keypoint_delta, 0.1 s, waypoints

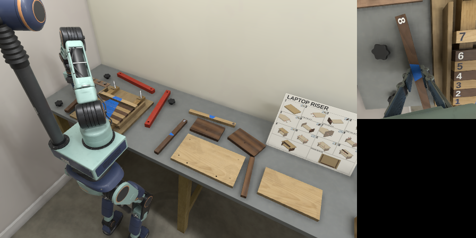R -633 946 1225, 0 100 0, 95 0 -33, 25. Base. Camera 991, 1 68 73, 100 -2 0

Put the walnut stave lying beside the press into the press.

R515458499510500497492500503 B500500500
